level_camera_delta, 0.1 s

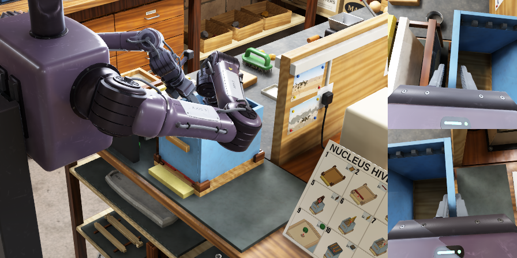R 134 943 1527, 39 86 34, 66 0 -75, 14. L 10 944 1666, 42 83 37, 66 0 -75, 35. Base. Camera 1148, 1 53 85, 100 -2 0

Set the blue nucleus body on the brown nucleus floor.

R500501500500500500521 L500500500 B500500500
